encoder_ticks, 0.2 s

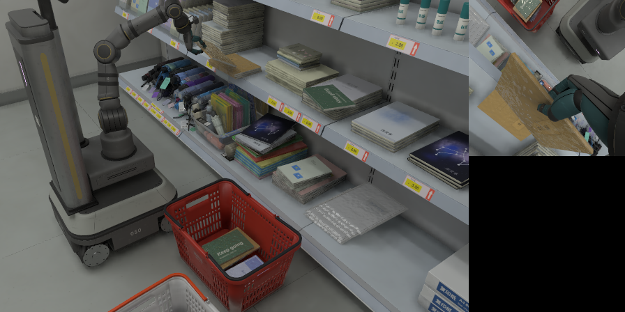R joints -77 25 -111 74 -143 -89 -23, 488 -25 747, 90 -1 -44, -44 1 -90, 3, tips 14 35 102, 14 50 105, 4 50 104. Torso joints 9. Base. Camera -421 -1529 1378, 48 68 -56, 82 -58 0
1176,2338,784,2886,424,1035,1792,3,14,35,102,14,50,105,4,50,104,9,0,0,2048

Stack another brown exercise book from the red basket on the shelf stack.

1125,2365,747,2969,461,1135,1772,0,18,59,90,16,32,97,4,45,103,9,0,0,2048
